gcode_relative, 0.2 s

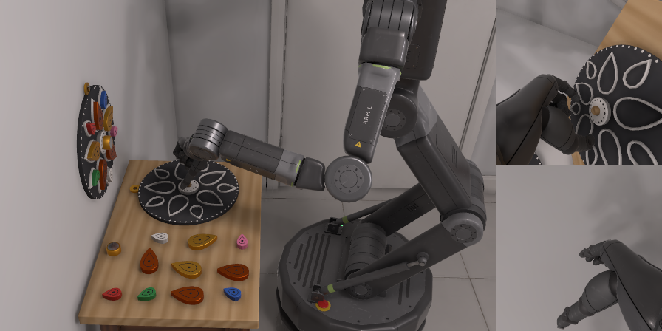R 549 -42 1312, 62 76 -19, 78 -61 11, 96, tips 15 -12 123, 21 106 124, 4 106 125, -13 107 122, -28 104 102. L 441 343 819, 43 11 -90, -24 97 0, 41, tips 13 -9 124, 15 -86 125, 7 -44 71, -10 -42 62, -22 -41 56. Base. Camera 0 1349 1685, 21 -76 -61, -96 -27 0

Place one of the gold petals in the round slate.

T2 G91 G1 X-16.2 Y39.3 Z10.8 A-0.1 B0.4 C-2.2 S40.8
T2 M100 (index) 0.0 1.5 0.0
T2 M100 (middle) 0.0 0.1 1.1
T2 M100 (ring) 0.1 0.9 0.6
T2 M100 (little) -1.0 -0.4 0.7
